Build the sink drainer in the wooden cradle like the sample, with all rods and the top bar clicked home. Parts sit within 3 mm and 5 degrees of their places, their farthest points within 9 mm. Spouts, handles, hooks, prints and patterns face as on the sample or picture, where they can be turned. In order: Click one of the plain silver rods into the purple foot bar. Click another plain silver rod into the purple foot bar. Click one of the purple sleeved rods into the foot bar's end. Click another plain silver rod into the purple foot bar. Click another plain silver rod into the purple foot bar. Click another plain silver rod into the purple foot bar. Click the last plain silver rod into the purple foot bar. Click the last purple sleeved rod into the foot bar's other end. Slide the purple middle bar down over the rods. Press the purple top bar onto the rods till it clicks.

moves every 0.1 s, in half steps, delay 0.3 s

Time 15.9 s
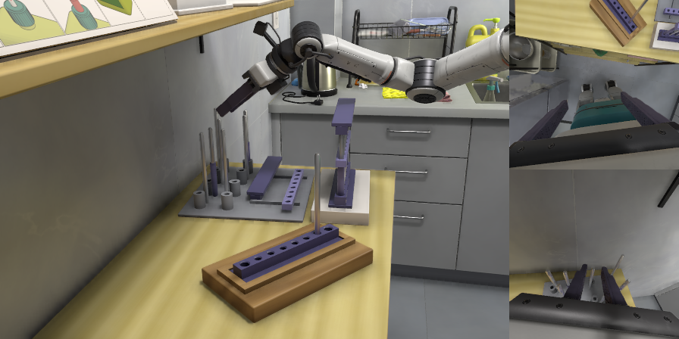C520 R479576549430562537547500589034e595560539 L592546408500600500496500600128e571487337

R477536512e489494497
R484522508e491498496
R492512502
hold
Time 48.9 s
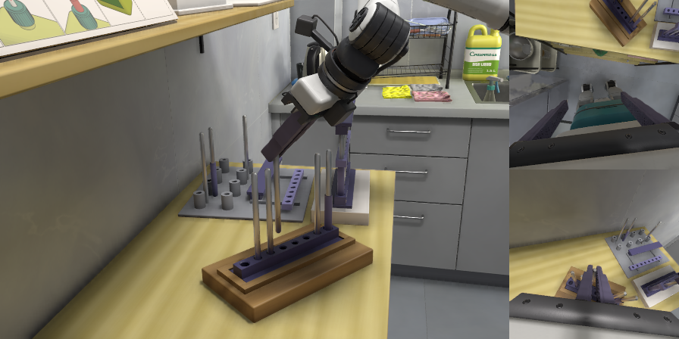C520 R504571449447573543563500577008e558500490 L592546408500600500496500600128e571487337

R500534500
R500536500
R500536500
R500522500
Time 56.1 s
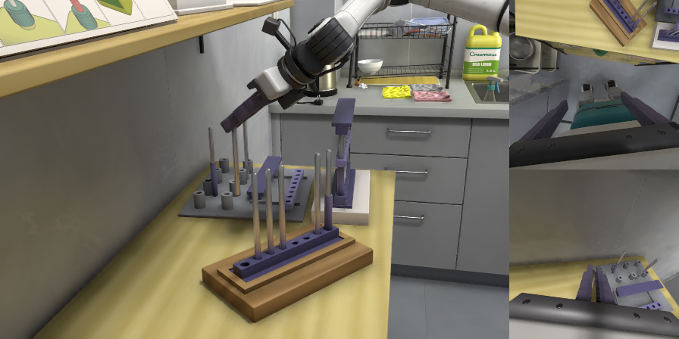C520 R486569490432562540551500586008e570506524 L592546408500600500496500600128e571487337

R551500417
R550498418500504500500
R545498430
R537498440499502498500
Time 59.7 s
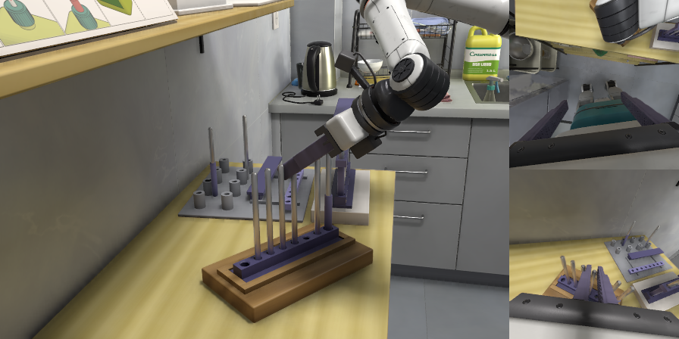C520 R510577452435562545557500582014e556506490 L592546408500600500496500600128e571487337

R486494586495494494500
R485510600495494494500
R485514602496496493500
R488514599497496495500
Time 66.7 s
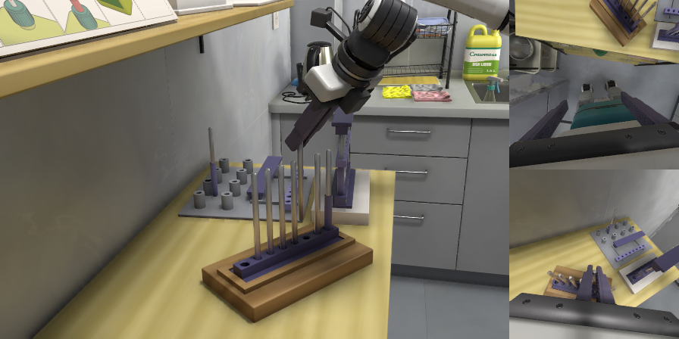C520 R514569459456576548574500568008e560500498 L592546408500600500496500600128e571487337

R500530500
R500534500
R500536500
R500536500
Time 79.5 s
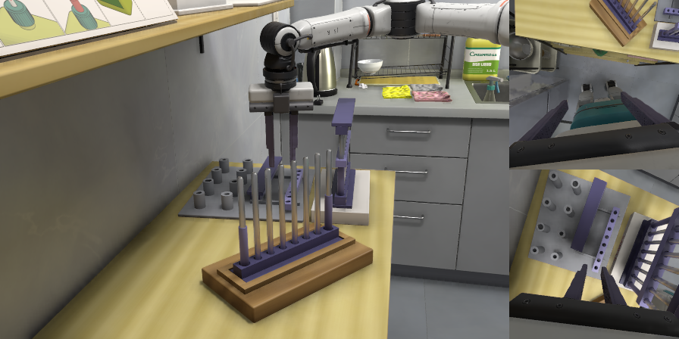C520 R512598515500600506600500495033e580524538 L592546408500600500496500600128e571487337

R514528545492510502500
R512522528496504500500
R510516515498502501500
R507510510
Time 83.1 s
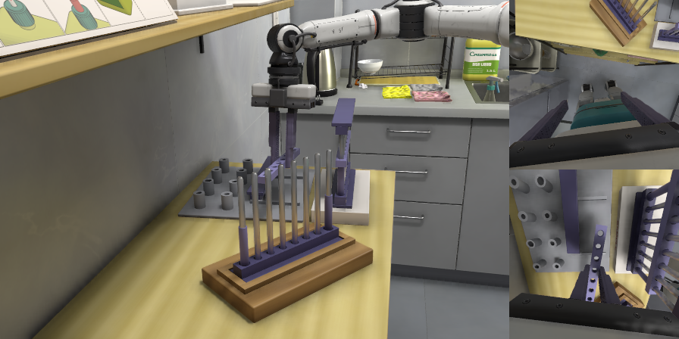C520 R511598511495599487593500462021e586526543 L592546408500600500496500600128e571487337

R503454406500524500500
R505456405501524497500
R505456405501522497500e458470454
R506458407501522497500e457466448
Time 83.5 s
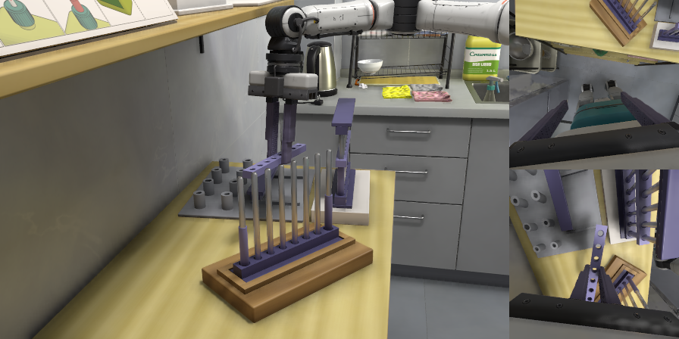C520 R509588491492599487584500446021e579522537 L592546408500600500496500600128e571487337

R507458406502524499500
R508462410502522499500
R505468423501518497500
R504474439501516497500
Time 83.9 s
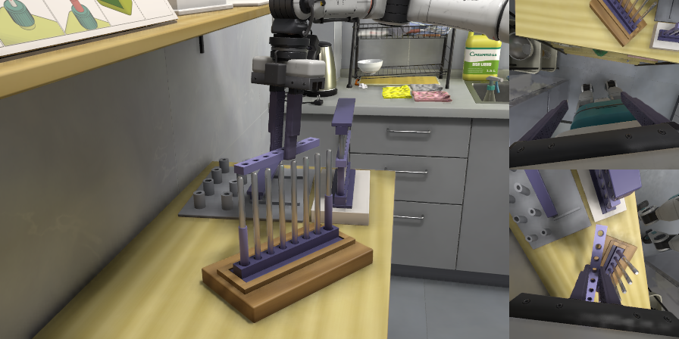C520 R510578470491599490574500433021e571516528 L592546408500600500496500600128e571487337

R504482455501512497500
R502488470
R500492482500504500500
R500494491
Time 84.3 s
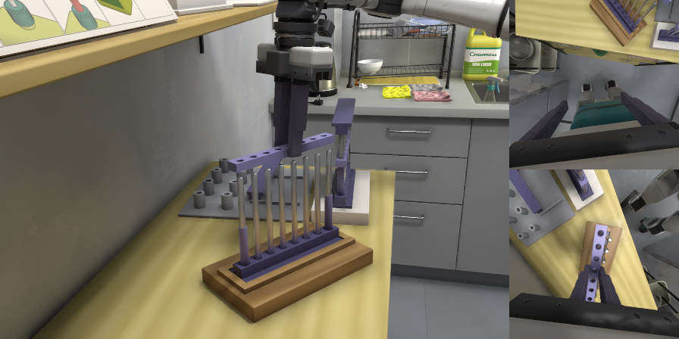C520 R511571453492599493563500422021e564511517 L592546408500600500496500600128e571487337

hold
hold
R500500500
hold
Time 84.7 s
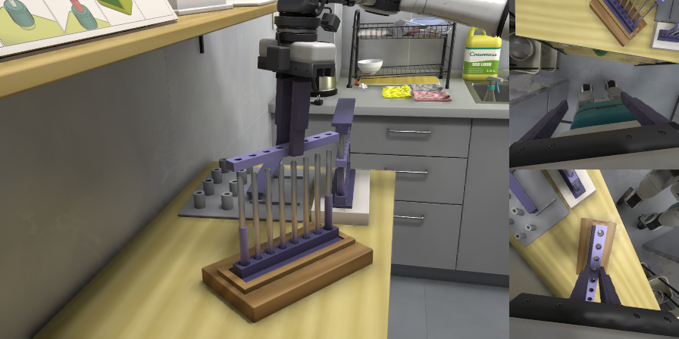C520 R512569448492599494560500420021e562510513 L592546408500600500496500600128e571487337

hold
R501512502
R504524503500502500500
R504528503
R501526502500500500500
R500532500
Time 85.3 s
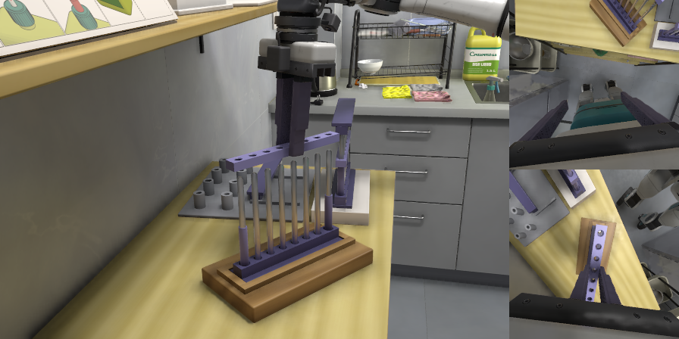C520 R512570448492599494560500420021e562510513 L592546408500600500496500600128e571487337

R500540500
R500554500
R500564500
R500560500
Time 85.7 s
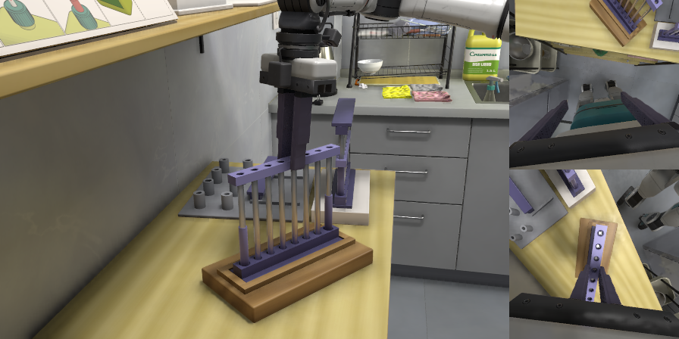C520 R512576449492600494560500420021e562513514 L592546408500600500496500600128e571487337

R500550500
R500538500
R500526500
hold
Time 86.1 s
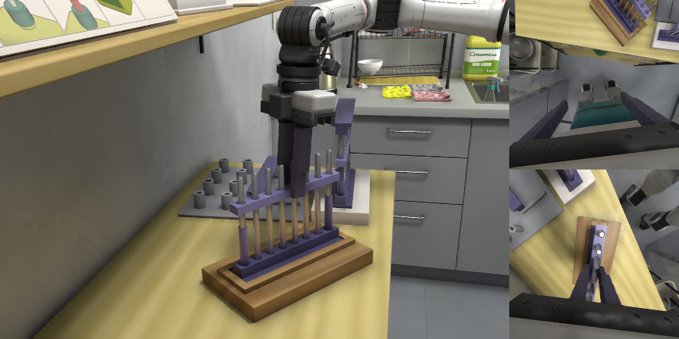C520 R512589449492600494560500420021e561519514 L592546408500600500496500600128e571487337

R500504500
hold
hold
R500502500
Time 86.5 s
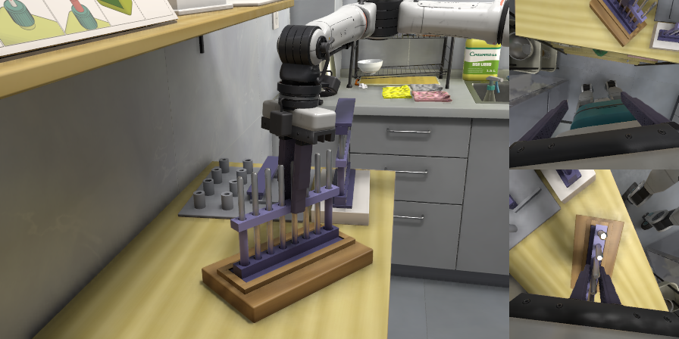C520 R512594449492599494560500420021e561521514 L592546408500600500496500600128e571487337

R500502500500500500517
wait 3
R500494500
R502474499e503480501
R500452500
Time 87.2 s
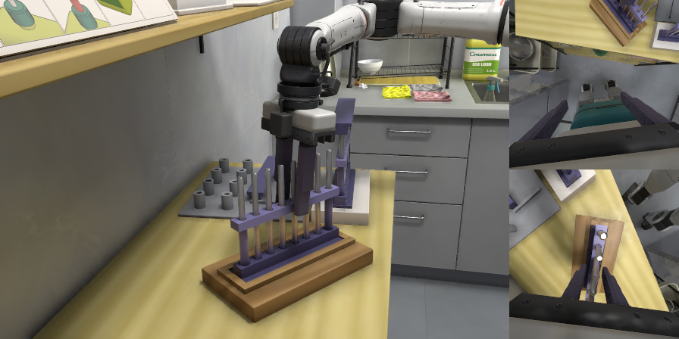C520 R512595449492600494560500420038e561522514 L592546408500600500496500600128e571487337

R500428500
R499412503
R498410513498498501500
R497424529496498505513
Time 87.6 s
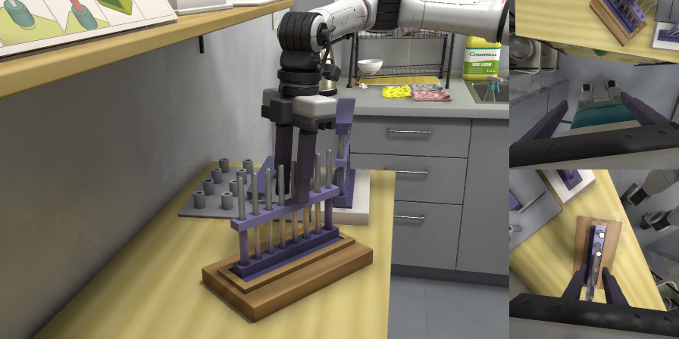C520 R512588449492599494560500420038e561518514 L592546408500600500496500600128e571487337

R492470558493496508500
R489516582490492512500
R488542594489490514500
R490548593489490514500
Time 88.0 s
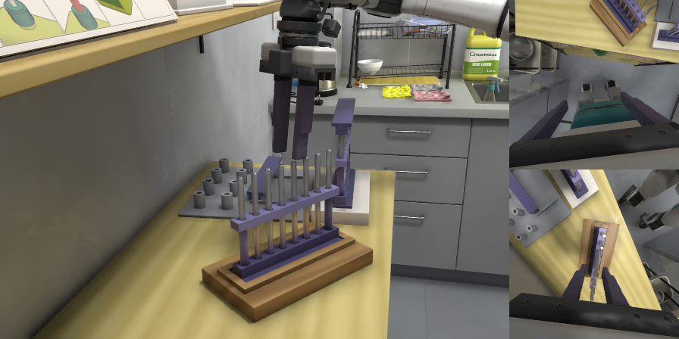C520 R511570453489599492561500421038e564511517 L592546408500600500496500600128e571487337

R491550590490490512500
R490550589491488509500e560530555
R492552590494488505500e553520542
R495554590496486505500
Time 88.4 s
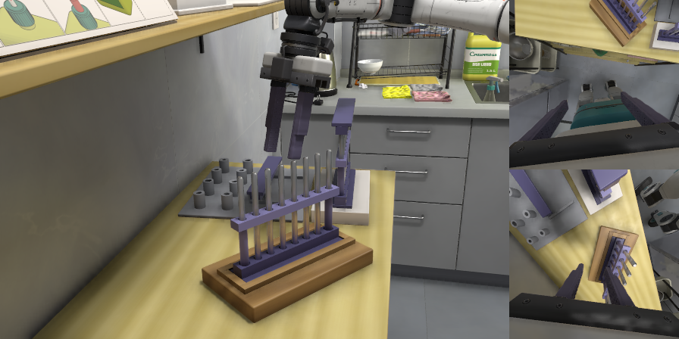C520 R509579473480596483566500425051e576518534 L592546408500600500496500600128e571487337

R495554590498484501500
R496554592502482499500
R495550595507478496500
R494544598510476493500
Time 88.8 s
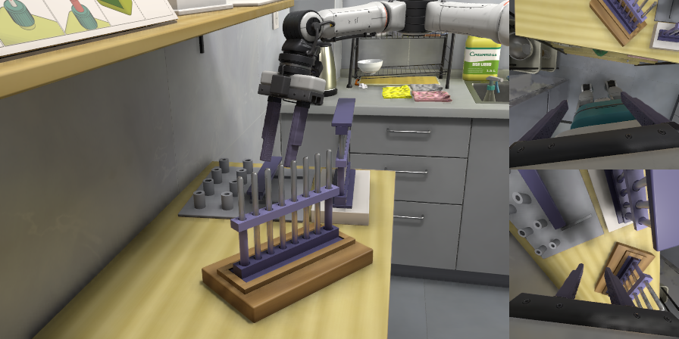C520 R508591493478595476574500432051e588524544 L592546408500600500496500600128e571488337

R494536600513474491500
R494532602518472491500
R493528603522470491500
R492524601522472491500
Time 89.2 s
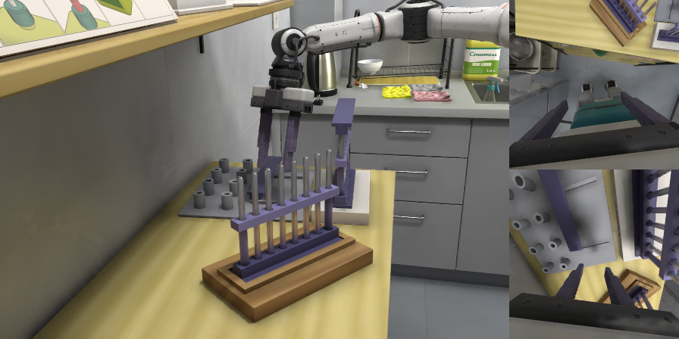C520 R507601514486596477584499445051e590528545 L592546408500600500496500600128e571487337

R490518589521476493500
R491514574520478494500
R494510553514484497500
R494506537510490497500
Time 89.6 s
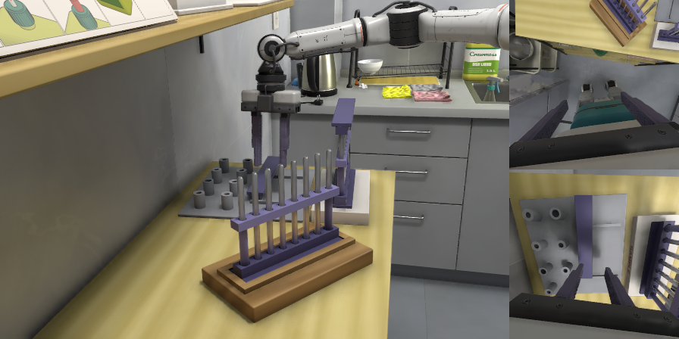C520 R505607536497599489593499464051e583530540 L592546408500600500496500600128e571487337

R497504524508494498500
R498502513504496500500
R499500507503498501500
hold
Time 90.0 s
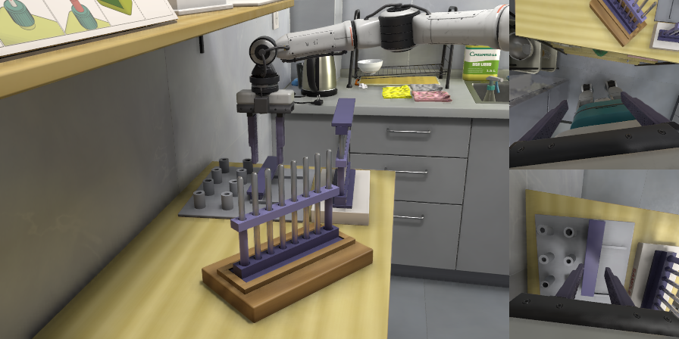C520 R504608547500600498597499474051e578531536 L592546408500600500496500600128e571487337

hold
hold
R495514498
R490528498
R492540497
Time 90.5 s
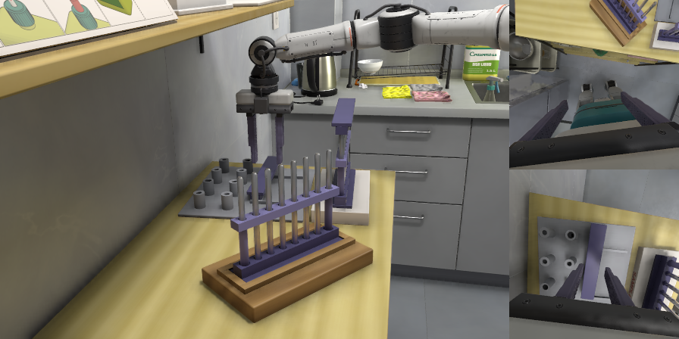C520 R504609548500600500597500476051e577531536 L592546408500600500496500600128e571487337

R497542499
R500536500
R500524500
hold
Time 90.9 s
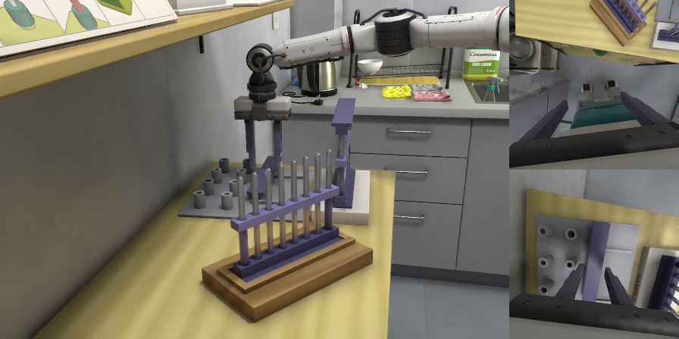C520 R502614548500600500597500476051e575533533 L592546408500600500496500600128e571487337

hold
R501500502500500500460
R501500502500500500460
R500502500500500500460
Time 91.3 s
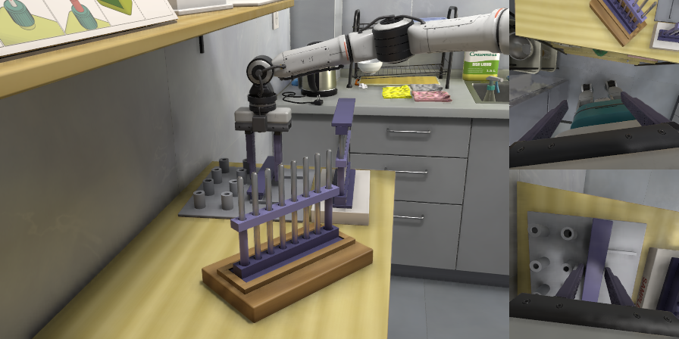C520 R502619548500600500597500476051e574536532 L592546408500600500496500600128e571487337

R500500500500500500460
R500498500500500500490
R500484500500500500490
R499466498500500500490
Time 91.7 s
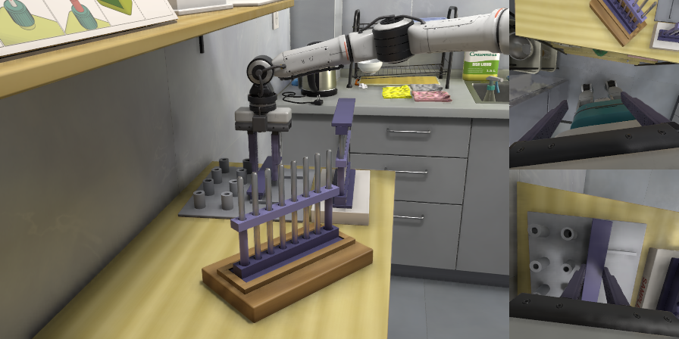C520 R502619548500600500597500476039e574536532 L592546408500600500496500600128e571487337

R501448488498502501500e509468513
R503440471494508501500
R508448446486516503500
R512464424480522506500
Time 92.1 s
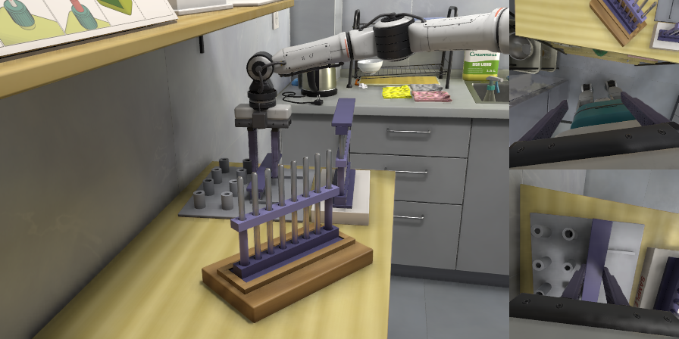C520 R502616548500600500597500476039e575534533 L592546408500600500496500600128e571487337

R511476413478526509500
R511484409478526509500
R510482407480526508500
R510478402481526507500
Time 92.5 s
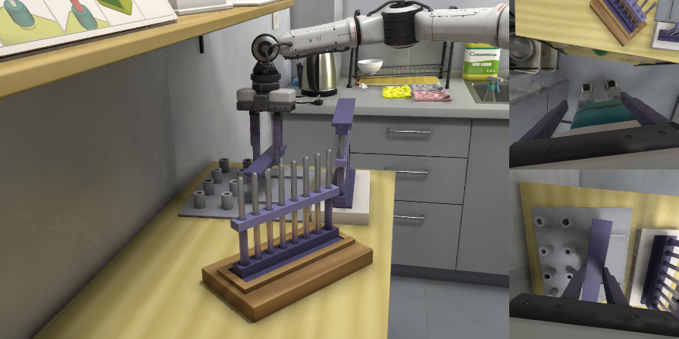C520 R504606537497600492594500465039e581529539 L592546408500600500496500600128e571487337

R509470401486526507500
R508466403489524506500
R507460406493520504500
R507456409496518502500e486478489
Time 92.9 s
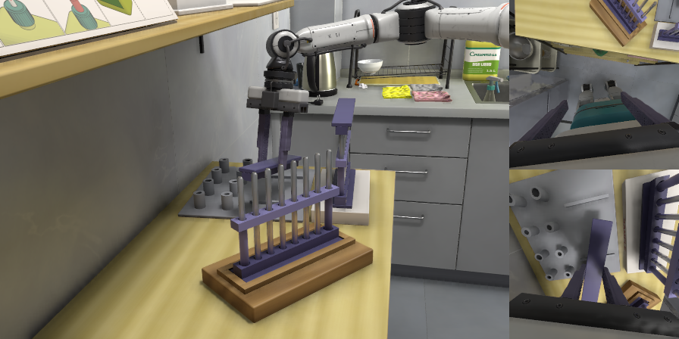C520 R506601517487597479585500447039e589528544 L592546408500600500496500600128e571487337

R505452410502516499500
R504452412504514495500
R504454412507512492500
R502452413507512492500
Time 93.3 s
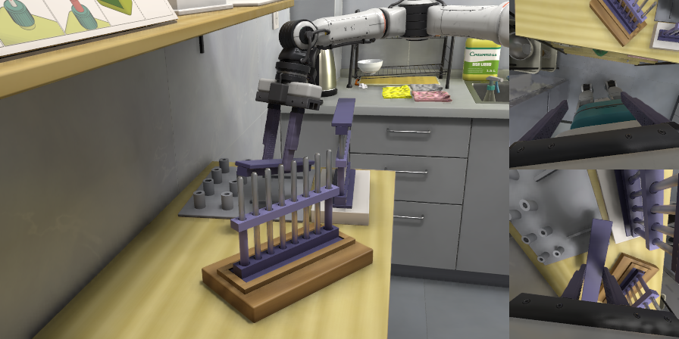C520 R508593496480595477575500434039e589526545 L592546408500600500496500600128e571487337

R502454413509510491500
R505454414510510488500
R504452412510510488500
R503454415510508488500e449460419
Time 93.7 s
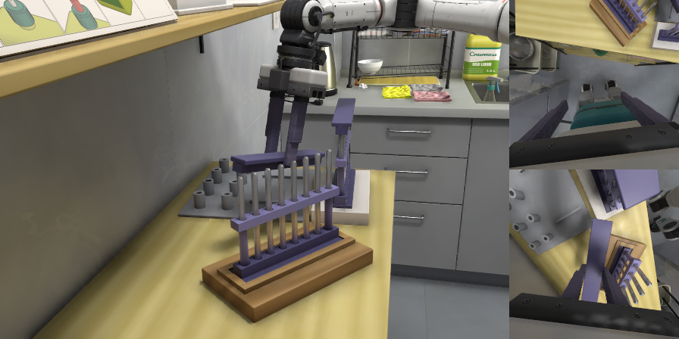C520 R508583477482597484568500427039e578520536 L592546408500600500496500600128e571487337

R502460425508508489500
R502466438507506492500
R502476456505504493500
R501484472
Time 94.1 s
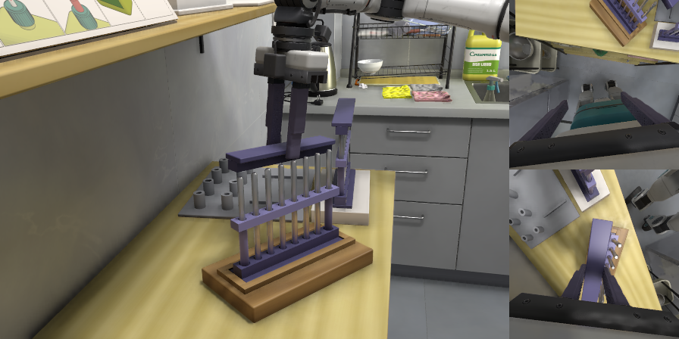C520 R509573458490599492563500422039e565513520 L592546408500600500496500600128e571487337

R500492487
R500496496500500500500
hold
R500500500
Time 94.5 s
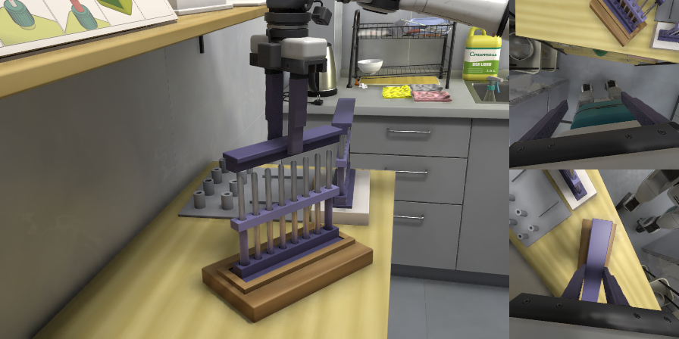C520 R510567448496600497560500420039e560509508 L592546408500600500496500600128e571487337

R501502502
R502512504
R502522504502502499500
R501526502
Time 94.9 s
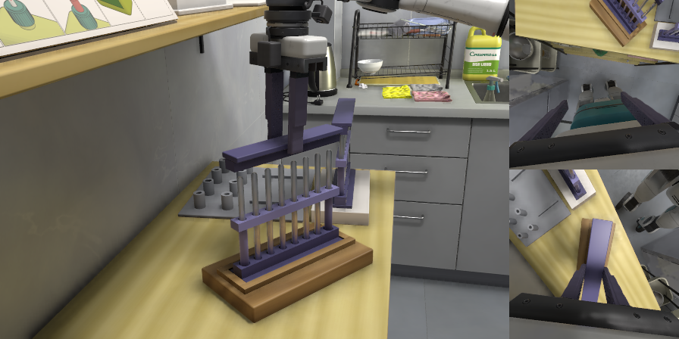C520 R510567447496600497560500420039e560508507 L592546408500600500496500600128e571487337

R500526500
R500526500
R501526502
R500522500
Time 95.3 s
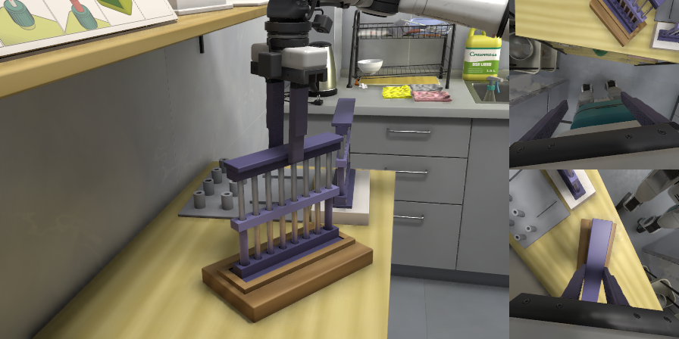C520 R510572447496600498560500420039e560510508 L592546408500600500496500600128e571487337

R500524500
R500532500
R500536500
R500538500
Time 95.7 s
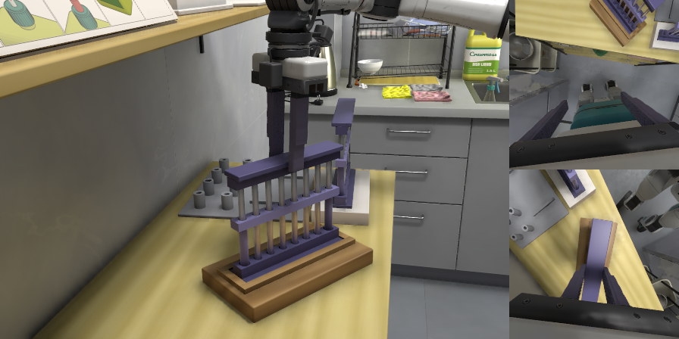C520 R510575447496600497560500420039e559512508 L592546408500600500496500600128e571487337

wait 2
R500520500
R500506500501500497517
R500502500
hold
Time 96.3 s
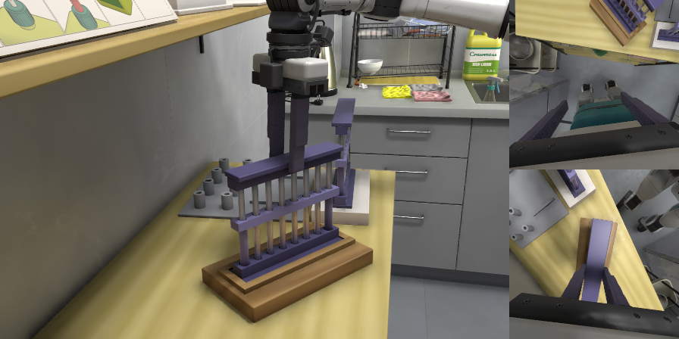C520 R510575447495600497560500420039e559512508 L593546408500600500496500600128e571487337

hold
hold
hold
R500496500
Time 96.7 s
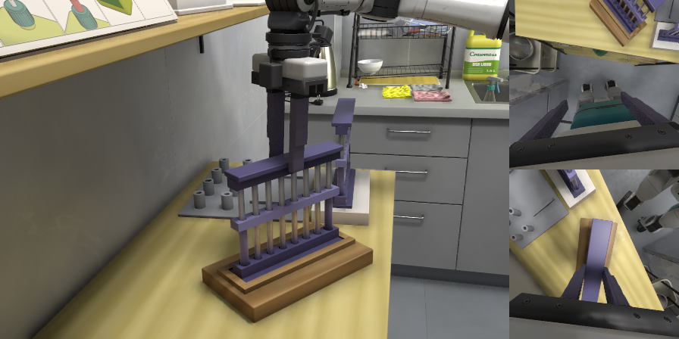C520 R510575448496600497560500420039e560512509 L592546408500600500496500600128e571487337

R500482500
R500462500
R503442501
R511432503
